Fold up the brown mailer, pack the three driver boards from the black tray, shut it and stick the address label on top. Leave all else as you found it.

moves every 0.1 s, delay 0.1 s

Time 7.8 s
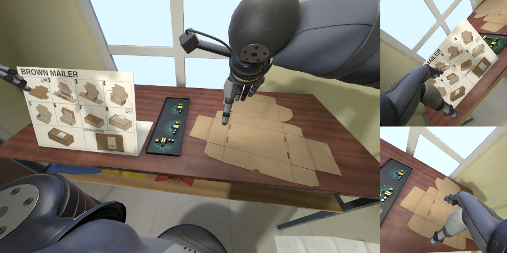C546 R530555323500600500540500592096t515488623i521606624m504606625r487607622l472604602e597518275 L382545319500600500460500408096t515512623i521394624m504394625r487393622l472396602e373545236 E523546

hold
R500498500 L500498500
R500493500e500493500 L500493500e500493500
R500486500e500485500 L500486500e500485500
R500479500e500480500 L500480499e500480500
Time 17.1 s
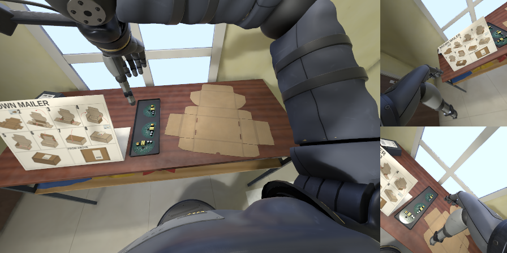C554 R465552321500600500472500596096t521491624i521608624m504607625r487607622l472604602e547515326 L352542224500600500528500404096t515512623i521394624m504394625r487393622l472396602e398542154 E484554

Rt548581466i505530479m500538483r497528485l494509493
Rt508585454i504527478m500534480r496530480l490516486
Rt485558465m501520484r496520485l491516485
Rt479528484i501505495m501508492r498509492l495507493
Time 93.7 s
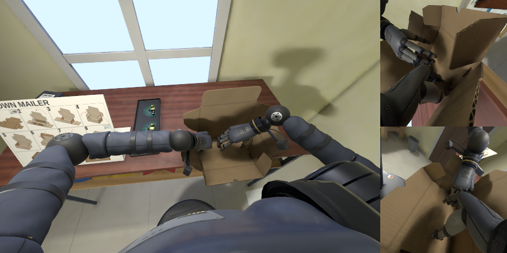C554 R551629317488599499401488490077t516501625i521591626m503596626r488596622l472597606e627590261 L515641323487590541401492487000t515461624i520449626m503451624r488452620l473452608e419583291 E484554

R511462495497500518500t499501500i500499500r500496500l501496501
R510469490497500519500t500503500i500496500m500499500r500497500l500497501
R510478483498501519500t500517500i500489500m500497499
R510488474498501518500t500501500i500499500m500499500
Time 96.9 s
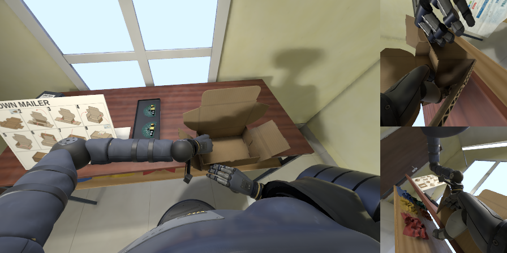C554 R529640286432560542440421515072t515503624i521590625m504590625r488591622l475592608e587600195 L515641324484578561401490487000t514462624i520449625m503451624r488453620l473452608e420588289 E484554

R503500503l492506498e504498501 L496519498514501506500
R520497502e515491501 L496519499508500505500
R539495500499500500500e521486501
R548494500l496501499e517486500
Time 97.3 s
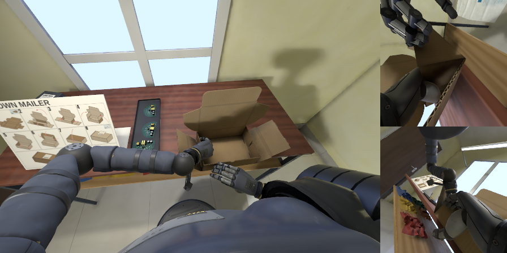C554 R537638286432560542440421515072t515503624i521590625m504590625r488591622l468598606e593596195 L515641323483567572401489487000t515462625i520450625m503451624r488453620l473452608e421591287 E484554

R548495500l503496502e505494499
R548496502498500500500l504495502e498503501
R548498505l504497501e498510506
R548500507499499501500e499514511
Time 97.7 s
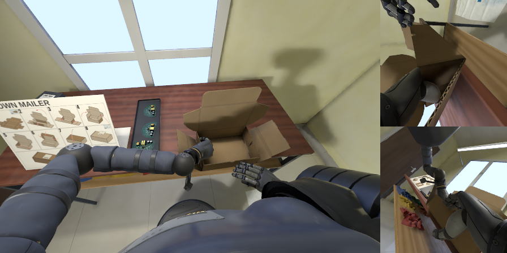C554 R558636286432560541440421516072t515503624i521590625m504590625r488591622l472593608e594596196 L515641323483567572401489487000t515463625i520450625m503451624r488453620l473452608e421591287 E484554

R548502508e500516515
R548502508498500500500e505514517 L495517501499499503500
R548501508e515507518
R548500508e523500520
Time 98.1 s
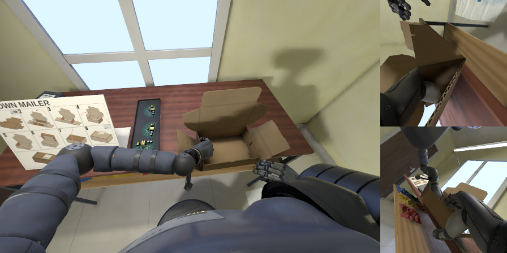C554 R579636289431560540441421516072t515503624i521590625m504590625r488591622l473593608e597601203 L515641323483567572402488487000t515463625i520450625m503451624r488453620l473452608e421591287 E484554

R548499509499499500500e525497521
R547497510e525496523
R546495511e525494523
R546492512499500500500
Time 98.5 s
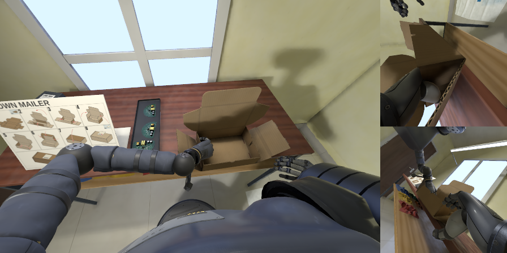C554 R600634292430560539441421516072t515503624i521590625m504590625r488591622l473593608e608600213 L515641323483567572402488487000t515463625i520450625m503451624r488453620l473452608e421591287 E484554

R543492511498500500500
R527495507
R509499504
hold
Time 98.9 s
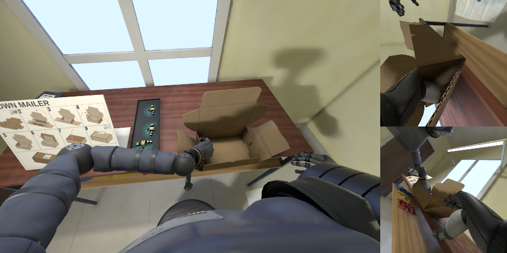C554 R611631295430560538441421517072t515503624i521590625m504590625r488591622l473593608e614598220 L515641323482567572402488487000t515463625i520450625m503451624r488453620l473452608e421591287 E484554

hold
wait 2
R500502502
R501502503
R501502503
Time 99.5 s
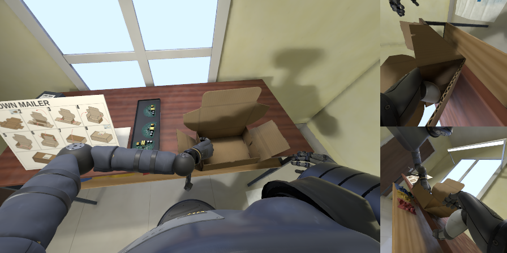C554 R612632295430561538441421517072t515503624i521590625m504590625r488591622l473593608e614598220 L515641323483567572402488487000t515463625i520450625m503451624r488453620l473452608e421591287 E484554

hold
hold
R501500524
R500498544500499500500e511504532
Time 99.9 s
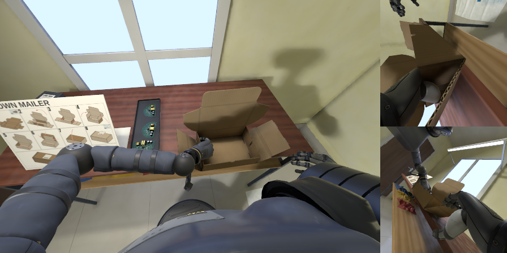C554 R612632299430560539441421517072t515503624i521590625m504590625r488591622l473593608e615599223 L515641323482567572402488487000t515463625i520450625m503451624r488453620l473452608e421591288 E484554

R488493541503498502500e507505525
R476488526506498504500
R469484516508497504500
R468482513508496503500
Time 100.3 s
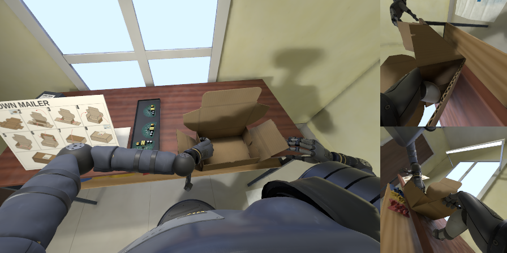C554 R603626311426554540444418508072t515503624i521590625m504590625r488591622l473593608e615602230 L515641323482567572402488487000t515463625i520450625m503452623r488453620l473452608e421591287 E484554

R468485516507497504500
R468488520506497504500e492511508
R467492523506497504500e493511513
R469494524506498504500t500501500r500499500l500499500e492513514
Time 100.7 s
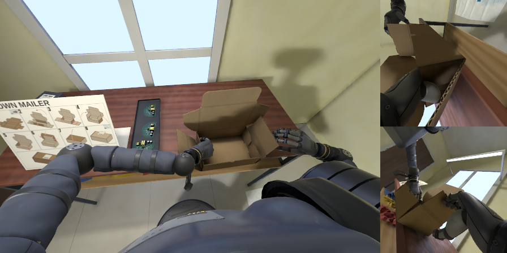C554 R588620319421546541448414497072t515503624i521590625m504590625r488591622l473593608e611607233 L515641323482567572402488487000t515463625i520450625m503452623r488453620l473452608e421591287 E484554

R472497518506503503500e486514504
R475500511507508502500e481514491
R478503506508511501500l500499501e475515484
R480505506507512500500l500498501e474514484
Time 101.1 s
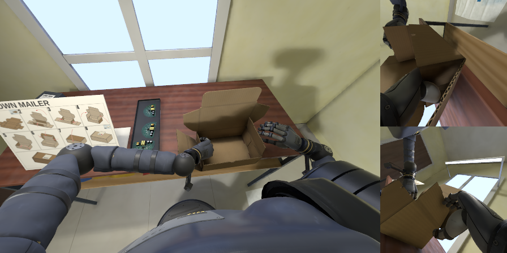C554 R577619324424538553451413492071t515504624i521590625m504590625r488590622l473592608e603613231 L515641323482567572402488487000t515463625i520450625m503452623r488453620l473452608e421591287 E484554

R482505508505508495500l500499500
R484505510503503489500l500501500
R487505511502501485500
R489505511502500482500i501499500
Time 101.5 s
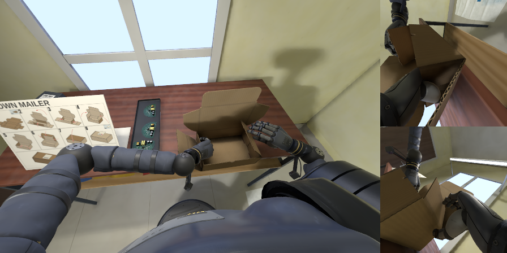C554 R571621328434544561439422491071t515504624i521591625m504590625r488590622l473592608e600615229 L515641323482567572402488487000t515463625i520450625m503452623r488453620l473452608e421591287 E484554

R490506509503500481500
R491507508503500482500t500502500r500498500l500498501e512492499
R492508505502500482500t500507501i500497501m500498500
R492508502502500482500t500511501i500494501m500497500r500498500
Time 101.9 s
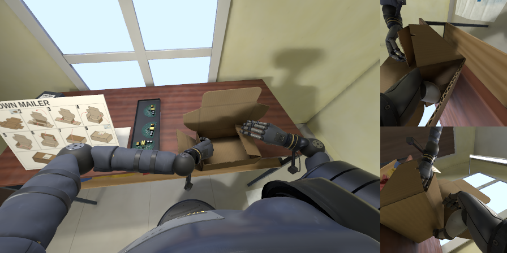C554 R567624330449558563419442488068t515506624i521590625m504590625r488589622l473590609e605611229 L515641323482567572402488487000t515463625i520450625m503452623r488453620l473452608e421591287 E484554

R493509501502500482500t500513500i500492500m500496500
R495510501502500482500t501514499i500492500m500496500r500495500l500496500
R496511502500499485500t502516499i500492500l500496500
R496512502497499488500t503510499i500496500m500499500l500498500
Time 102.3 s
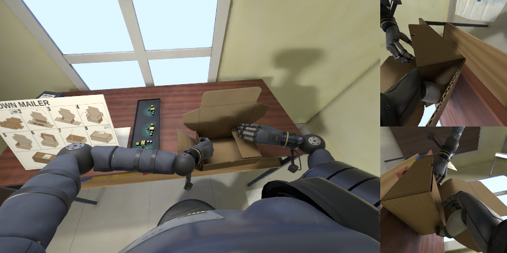C554 R566627330465568565407465487056t512514624i521584626m504585625r488584622l474584611e610607229 L515641323482567572402488487000t515463625i520450625m503452623r488453620l473452608e421591288 E484554

R497513503496498489500i500495500m500497500r500495500l499498499
R497512503496498490500t505505500i500497500m500498500
R498511503495498492500t504502500i500499500m500499500
R499511502495499493500t504504500e512490510
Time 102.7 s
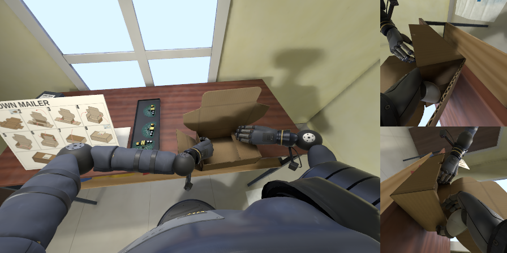C554 R566631331475576561403480486052t512514624i520581626m504583625r488580622l473582610e615603232 L515641323482567572402488487000t515463625i520450625m503452623r488453620l473452608e421591287 E484554

R499511502495499492500t503505500i501501500e512490510
R500509502495499492500t502510499i501496499m500496499r500497500l500496500
R500508502495500492500t502518497i501491499m500494499
R500508502495500492500t502526495i500486499m500492499
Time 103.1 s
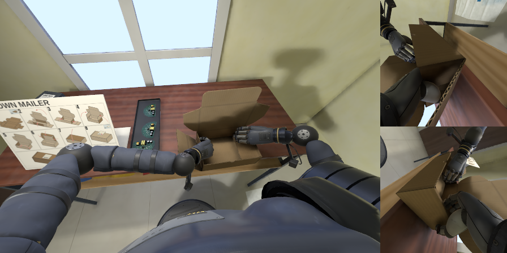C554 R567634331485581556401491486046t512518624i521579625m504579625r488577622l473579610e619599236 L515641323482567572402488487000t515463625i520450625m503452623r488453620l473452608e421591287 E484554

R501508501495499492500t504529493i500485498m500493499
R500508501494499492500
R498508500494500493500t506522494i500492498
R497508500494500494500t507526492i500488497m500494499r500493500l500494500
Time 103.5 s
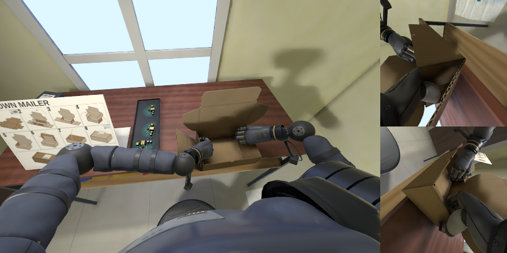C554 R568636331496586551401503487029t510527622i520570624m504573624r488577622l473578610e623595241 L514641323482567572402488487000t515463625i520450625m503452623r488453620l473452608e420591287 E484554

R498509500494499495500i500489498
R499509500493499496500t508527492i500490498m500494500r500494500l500494500
R499510499493500497500t508526491i500492498m500497500
R500511499493500498500t509528491i500488497m500495500r500496500l500496500
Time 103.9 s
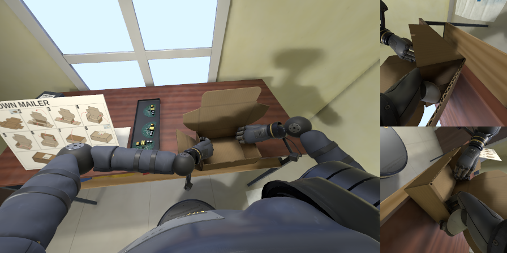C554 R569637331502589546401509486021t509530622i520567624m504566623r488569622l473571610e626593246 L515641323482567572402488487000t515463625i520450625m503452623r488453620l473452608e421591288 E484554

R502511499494500501500i500487497
R503512500496500504500m500497499
R504513500496500506500
R505513500496499507500t509526490
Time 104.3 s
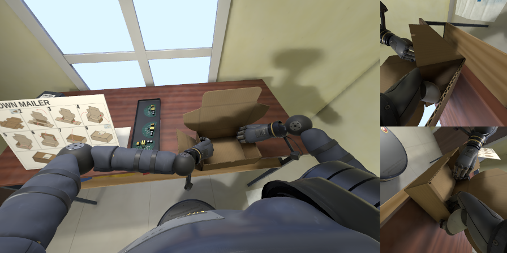C554 R570637331498590543401504486020t509532622i520568625m504567624r488566622l473568610e626593246 L515641323483567572402488487000t515463625i520450625m503452624r488453620l473452608e421591288 E484554

R506512500496499506500
R506512501497500504500
R504511500503500504500r500497499
R504511500509500503500
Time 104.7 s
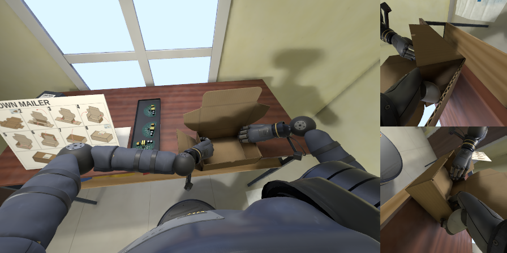C554 R572637331490589545401496486018t509536621i520570625m504568624r488566622l473568610e624595242 L515641323483567572402489487000t515463625i520450625m503452623r488453620l473452608e421591288 E484554

R503511500512500501500
R502511501514501500500
R503511502516501499500
R503510503515501498500
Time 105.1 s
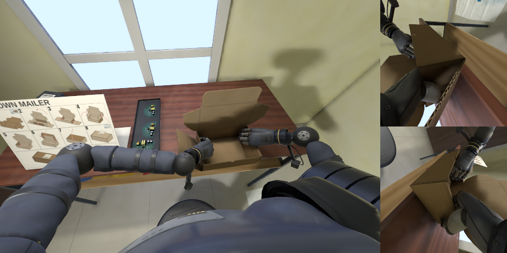C554 R572637331488576564401497485018t509536621i520570625m504568624r488565621l473568610e617600232 L515641323483567572402488487000t515463625i520450625m503451624r488453620l473452608e421591288 E484554

R503510504509501498500
R503509504
hold
R503509504500501499500r499500500
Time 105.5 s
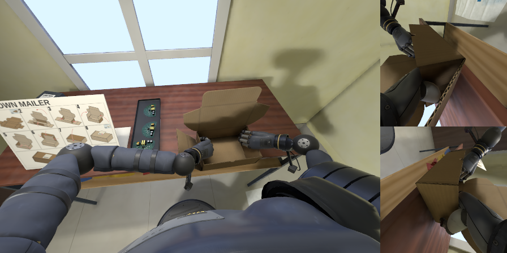C554 R571637331489571570401499485018t510535621i520570625m504568624r488564621l473568610e615602228 L515641323483567572402488487000t515463625i520450625m503451624r488453620l473452608e421591288 E484554

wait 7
Rt507522491r501500500
hold
hold
hold
hold
R501508504496501498500t506519493i500486497m500496499
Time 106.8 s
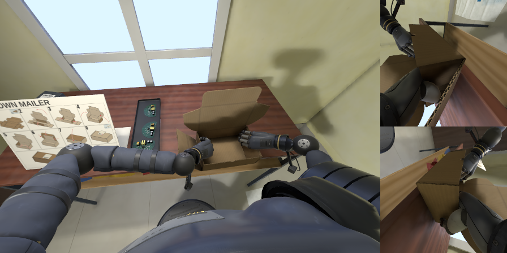C554 R571637331489570571401499485018t510535621i520570625m504568624r488565621l473568610e614602228 L515641323483567572402488487000t515463625i520450625m503451624r488453620l473452608e421591288 E484554

R500508504493501497500t503508498i500494499m500498500
R499508503491501496500t501500500i500501500m500501500l500501500
R498508503490502495500t500499500i500502500m500502500r500502500l500502500
R497508502489501495500t501498500i500503500m500504500r500504500l500504500
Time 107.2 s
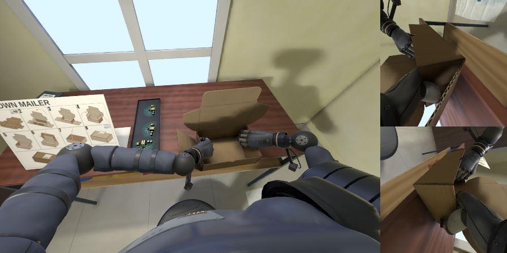C554 R571639331494578562401503486024t509532622i520572625m504569624r488565621l473569610e618600232 L515641323483567572402488487000t515463625i520450625m503452623r488453620l473452608e421591288 E484554

R497504502489501495500t501498499i500503500m500504500r500505500l500505500
R497502501489501496500t503491501i501505500m500505500r500508500l500507500
R497501501489501496500t506489502i501505501m500504501
R497502501489501496500t507490503i501504501m500503501
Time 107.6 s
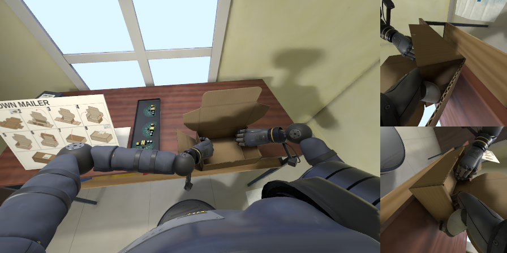C554 R570640330500587549401507487038t512523623i520578625m504575625r488573621l473577610e623596241 L515641323483567572402488487000t515463625i520450625m503452623r488453620l473452608e421591287 E484554

R498502501489501496500t503496501i501502500
R498502501490501496500
R497502501490500496500i501500500
R498503501489500496500m501501500
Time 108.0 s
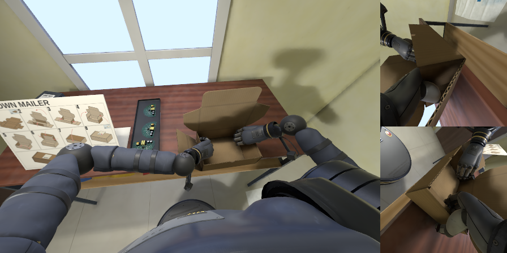C554 R568640329506593535402511487044t515519624i521579625m504576625r488574621l473577610e626593251 L515641323482567572402488487000t515463625i520450625m503452623r488453620l473452608e421591287 E484554

R499503501490501496500t500504500i501496500m501500500r500496500l500497500
R500503500493500497500i501495500r500495500
R502503500t500504500i501499500l500497500
R504503501t501508499i500496500m500497500r500501500
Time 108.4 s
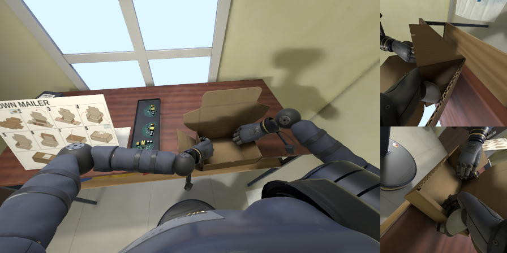C554 R568640329510596526402514486041t514521624i521578625m505577625r488570621l473574610e627590256 L515641323483567572402488487000t515463625i520450625m503452623r488453620l473452608e421591287 E484554

R504504502500500500500t502519495i500489498m500494498
R504504502500500501500t504529490i500481496m500491497r500499500
R503503502500500502500t504527491r500496499
R501501501499500504500t504526491i500485497m500493499l499497500
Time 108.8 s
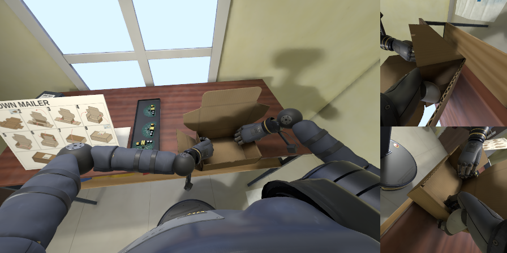C554 R570640329508596526402512486025t515531622i521571624m505570623r488570621l473574610e627591255 L515641323482567572402488487000t515463625i520450625m503452623r488453620l473452608e421591287 E484554

R502501501499500506500m500493499r500497499l499496500
R502501501499500507500t504525491i500483496m500492499r500498500l500496500
R502501501499500508500t504525490i499483495m500491498r500498500l500496500
R502500502499499509500i499483495m500491497r500498500l500496500
